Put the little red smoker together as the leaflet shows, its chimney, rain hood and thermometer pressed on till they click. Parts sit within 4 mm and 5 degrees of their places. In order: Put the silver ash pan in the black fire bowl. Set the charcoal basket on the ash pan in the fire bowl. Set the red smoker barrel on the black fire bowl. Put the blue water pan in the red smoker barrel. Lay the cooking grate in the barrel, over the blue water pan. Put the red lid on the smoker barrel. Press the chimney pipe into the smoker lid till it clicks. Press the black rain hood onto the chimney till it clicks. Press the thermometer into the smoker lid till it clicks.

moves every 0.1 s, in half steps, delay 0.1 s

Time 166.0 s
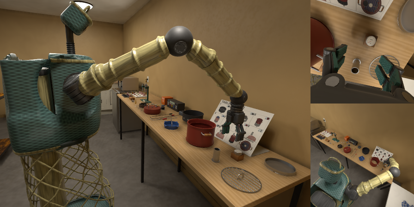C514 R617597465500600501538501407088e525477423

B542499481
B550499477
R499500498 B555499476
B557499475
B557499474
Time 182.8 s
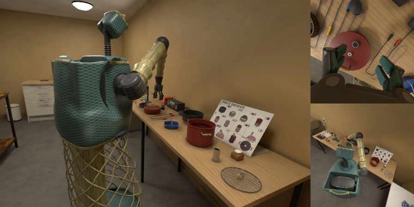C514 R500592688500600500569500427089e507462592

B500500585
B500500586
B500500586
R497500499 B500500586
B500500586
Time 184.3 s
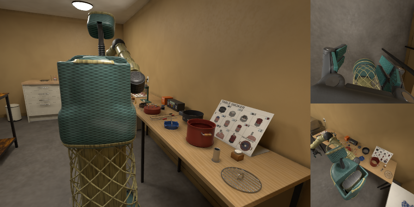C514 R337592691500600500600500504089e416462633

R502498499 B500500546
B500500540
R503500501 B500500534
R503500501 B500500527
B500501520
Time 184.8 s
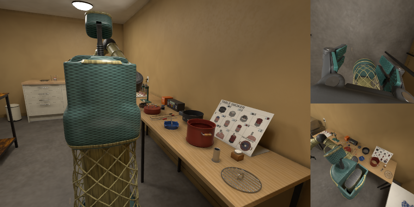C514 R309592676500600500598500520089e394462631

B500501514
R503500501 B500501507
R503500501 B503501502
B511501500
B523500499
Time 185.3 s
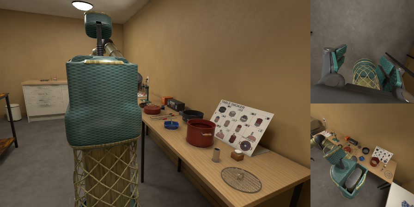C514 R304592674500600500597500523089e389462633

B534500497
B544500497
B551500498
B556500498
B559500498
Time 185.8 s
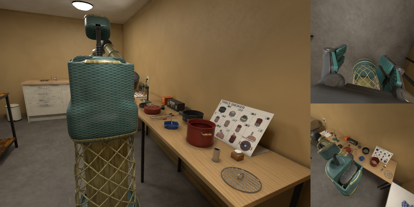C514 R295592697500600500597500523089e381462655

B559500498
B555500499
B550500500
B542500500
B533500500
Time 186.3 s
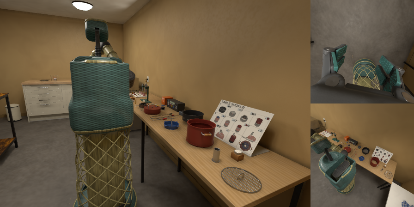C514 R284593723500600500597500522089e370462681

B522500500
B510500500
B502500496
B500500490
B500500480
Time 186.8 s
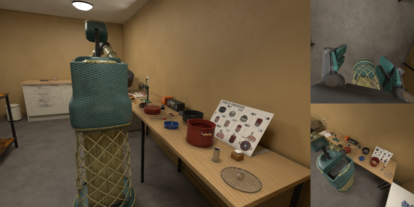C514 R285592730500600500598500521089e370462686

R501502504 B499500470
R503500503 B499500461
B500500453
R504498499 B500500444
R503502501500502500500 B500500437
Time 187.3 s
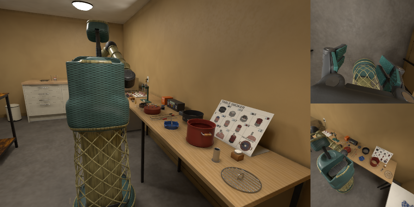C514 R313592745500600500600500505089e390462688

B500500431
B500500426
R502498499 B500500422
B500500420
B500500418
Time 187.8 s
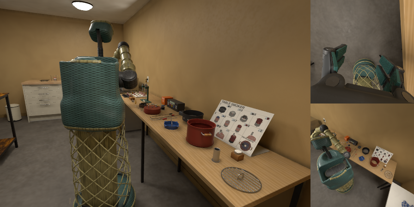C514 R366592760500600500597500477089e424462684

B500500417
B500500418
B500500420
B500500423
B501500427
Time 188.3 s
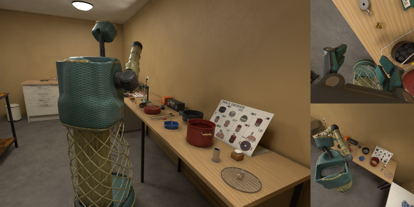C514 R426592759500600500586500449089e458462669

B501500433
B500500439
B500500445
R496498499 B500500453
B500500462
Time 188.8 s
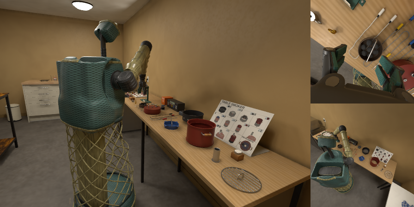C514 R467592747500600500573500431089e480462652

R496500501 B500500471
B500500480
R496500501 B500500490
R496500501
R497500503500498500500
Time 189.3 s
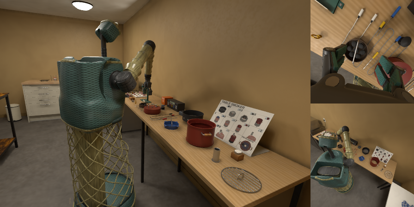C514 R478592742500600500568500427089e485462647

hold
hold
R499498498500500500460
R494492500500500500460
R487492500500500500460
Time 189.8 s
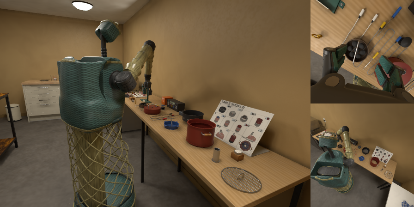C514 R478592742499600500569500427072e484461647

R474516498500498500472
R465546495
R463562496
R470560498
R480546498501500497500e489524518
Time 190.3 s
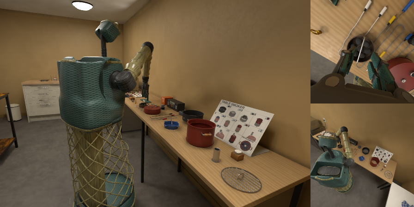C514 R470602742500600500569500428044e480466651

R489532498e508520510
R496518499e518516504
R500510500e519510500
Re511506501
hold
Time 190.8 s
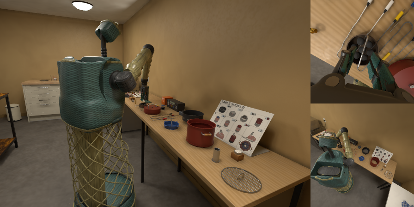C514 R468608741501600500569500428044e482470653

hold
hold
hold
R500506500
R499514498
R499526498
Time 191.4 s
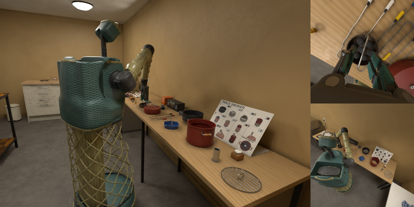C514 R468609741501600500569500428044e482471653

R500530500
R500530500
R502528499
R502524499
R500516500
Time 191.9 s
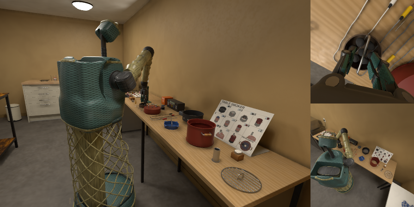C514 R468616741501600500569500428044e482475656

R500508500
R499504498
hold
hold
hold
R498500501500500500460
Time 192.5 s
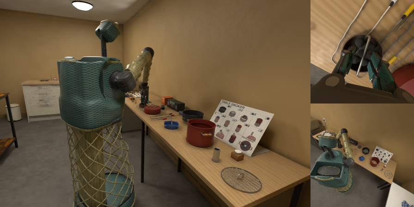C514 R468618741501600500569500428044e482476656

R498500501500500500460
R500500500500500500460
R500500500500500500474
hold
hold
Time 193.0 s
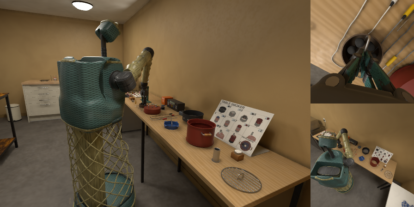C514 R468618741501600500569500428005e482476656

R500492500500498500500
R500478500
R504466501500492500500
R509460501500484500500
R513458502500474500500
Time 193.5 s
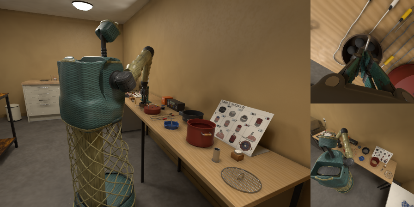C514 R469613741501600500574500433005e483473654

R516460505500466500500
R516464505501464502500
R518466504500464500500e540498482
R516468505500464500500
R518470504500462500500
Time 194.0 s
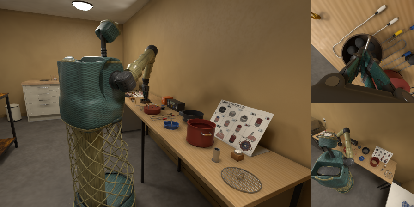C514 R473604743501600500590500457005e491471651

R516470505500462500500
R516472505500464500500
R516472505500464500500
R519472506500462500500
R518470504500462500500
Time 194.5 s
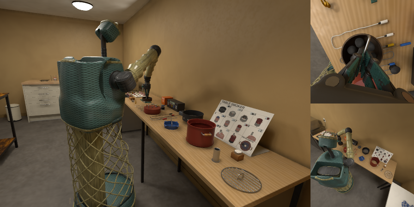C514 R479597744500600500600500494005e500472647

R516470505500464500500
R516472505500464500500e532508487
R516472505500464500500
R518474504501464502500
R516474505501462502500
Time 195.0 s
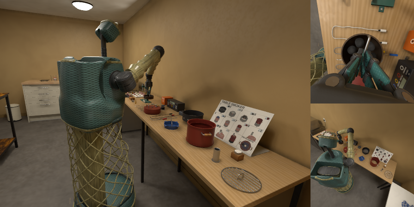C514 R483590746500600500596500529005e508473643

R516474505500462500500
R516472505500464500500
R518474504500464500500
R516474505502464499500
R516476505502464499500e522510490
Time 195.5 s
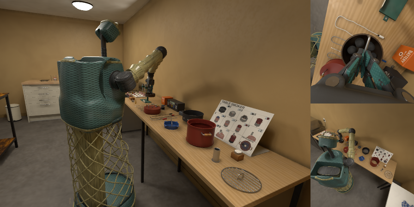C514 R488583747500600501580500560005e513475641

R516476505500462500500
R516480503500466500500
R512486504500472500500
R507490502500478500500
R507496502500486500500
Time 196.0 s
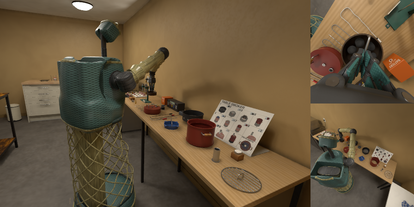C514 R492579748500600500560500580005e517477639

R504500501500492500500
R502502499500496500500
hold
hold
R500498500
R500498500
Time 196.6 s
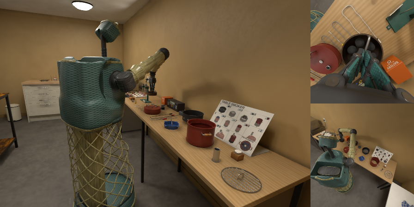C514 R493580748500600500557500582005e518478639

hold
hold
B500500497
B500500489
B500500478
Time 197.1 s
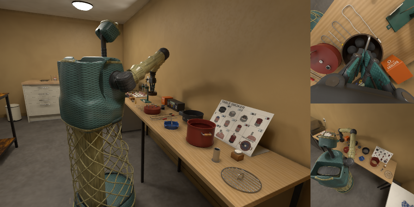C514 R495580747500600500558500582005e518478638

R503496497 B500500467
B500500457
R503496497 B500500447
B500500439
B500500432
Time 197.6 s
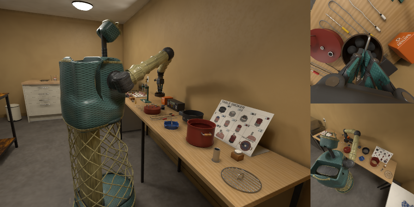C514 R521580730500600500569500572005e527478621

B500500426
R501496497 B500500422
B500500420
B500500420
R497498499 B500500421
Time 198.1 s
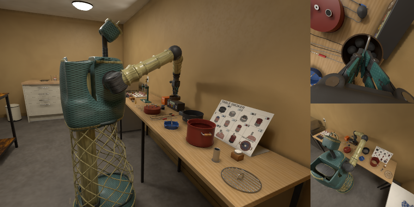C514 R566580682500600501588500547005e538478573

B500500424
B500500429
B500500435
R497496503 B500500443
B500500452
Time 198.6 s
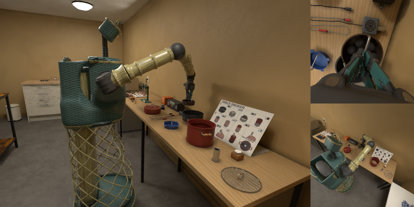C514 R589580638500600501597500525005e537478542

B500500462
R499498504 B500500473
B500500484
R498498507
hold
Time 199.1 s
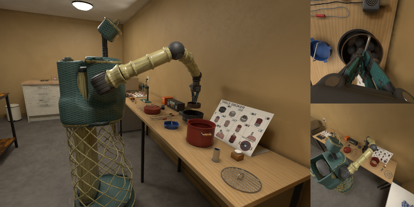C514 R596580617500600501599500515005e533478524

hold
R499496498
hold
hold
hold
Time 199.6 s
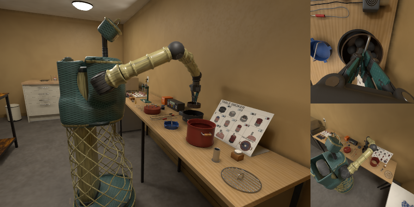C514 R595580617500600501599500515005e533478524

R498488501
R499482496
R495498485500502500500
R491522473500504500500
R491538473
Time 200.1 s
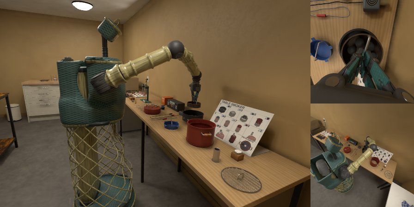C514 R594581615500600501599500514005e532477522

R493540479500502500500
R494534489
R496524493498502501500
R497514497
R500506500
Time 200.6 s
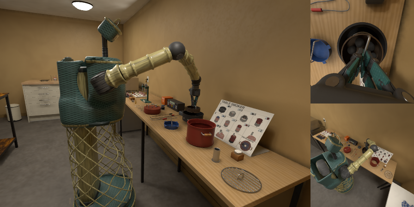C514 R593589611500600500599500512005e534479521

hold
R498498501
hold
R498498501
hold
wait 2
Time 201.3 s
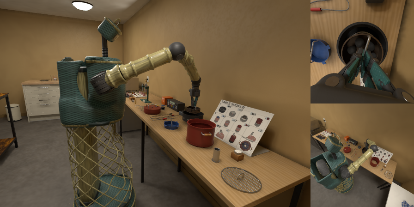C514 R593590611500600500599500512005e534479521

R498504501e505508496
R498514501
R500526500
R500532500
R500536500
R498538501
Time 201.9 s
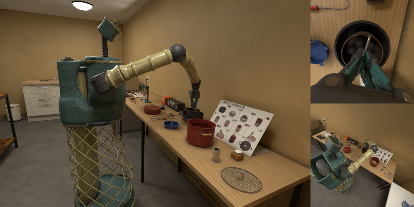C514 R593596611500600500599500512005e536484522

R498538501
R500536500
R500528500
R498522501e506518500
R498516501
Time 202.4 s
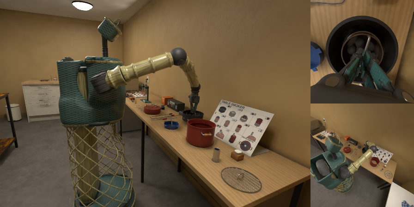C514 R593606611500600500599500512005e537489524

R500510500
R500502500
hold
hold
R500500500
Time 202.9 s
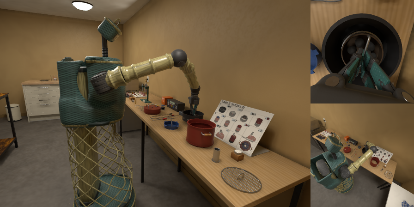C514 R593609611500600500599500512005e538490524

hold
R500502500
hold
hold
R500498500500500500500
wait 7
R500500500500500500534
hold
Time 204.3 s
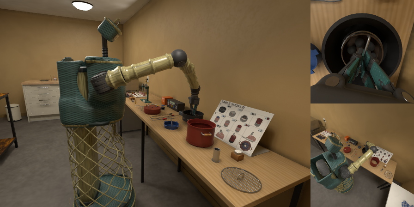C514 R594609611500600500599500512005e538490524

hold
hold
hold
hold
R498496501
R498486501
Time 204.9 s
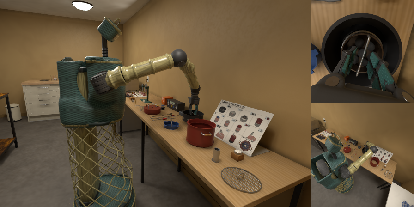C514 R594609611500600500599500512040e538490524

R499474498
R495460485
R489452468499500498500
R479458437
R471468415501502496500e480448420
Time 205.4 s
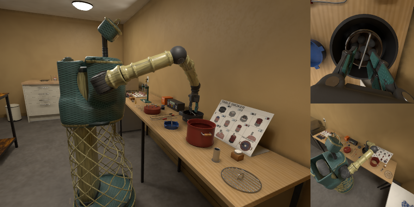C514 R592601608501600500599499512040e536484520

R469478403501502496500e476452411
R469482401501500496500e473456414
R467484403e470458417
R467482401499502498500e466460419
R467484401499502496500e464462419
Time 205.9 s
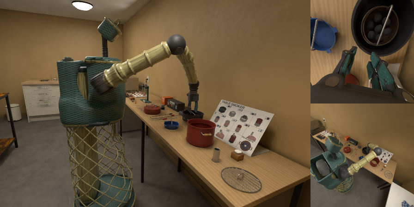C514 R584594581505600501599495511040e527468493

R469486401499502496500e462466420
R467486401499502496500e459470421
R467488403
R469486403499500496500
R469486403501500496500
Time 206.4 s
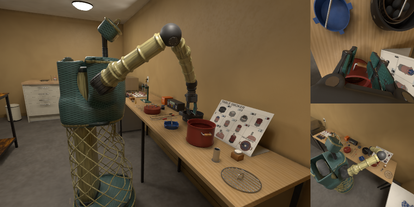C514 R575591554509600501599491510040e516460472

R467488401501502496500e449484416
R467488401499502496500e446490415
R469490401e443492418
R471492406499500496500e443494424
R473496420e451496436
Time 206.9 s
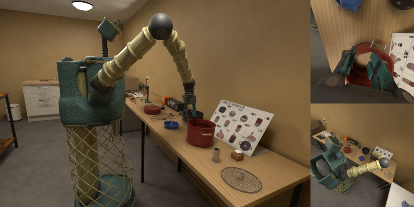C514 R567588527514599502599486509040e500457449

R479500437e462500450
R487504456497502499500e475502468
R491506473
R496506487
R499504496
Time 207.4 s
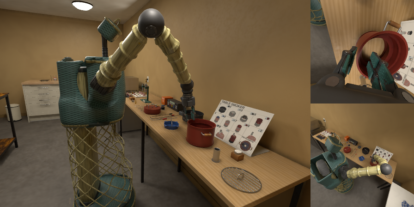C514 R563589514516599501598484508040e494457440

R500502500500500500500
hold
R500500500
hold
hold
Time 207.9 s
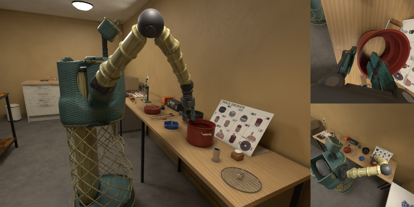C514 R563589514516599501598484508040e494457440

hold
hold
R499498503
R499496503
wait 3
R501508502
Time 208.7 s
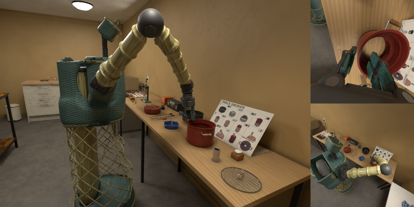C514 R563589514516599501598484508040e494457440

R501518502
R501528502
R500534500
R498534501
R498532501e519514506
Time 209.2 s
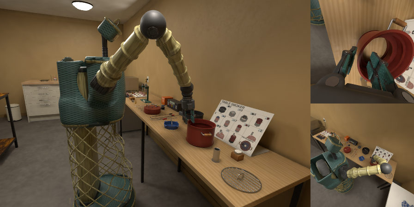C514 R563595514515599501598485508040e498459443

R501526502e516514503
R500520500
R498510501
R498502501
hold
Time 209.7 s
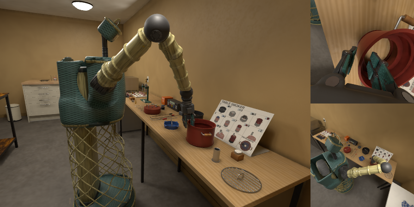C514 R563601514515599501598484508040e501461444

R500500500
hold
hold
R501498502500500500460
hold
hold
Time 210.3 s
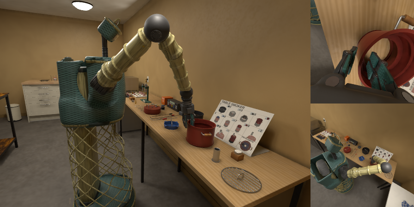C514 R563601514516599501598484508019e501461444

hold
hold
hold
hold
R500488500
R499472504
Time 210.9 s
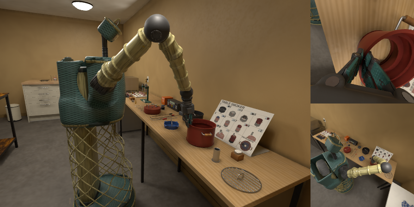C514 R563600514514599501599485508008e501461443

R501450515
R502434531e477468508
R504422556e485464524
R504424575500498494500e494462540
R509434588e505464553
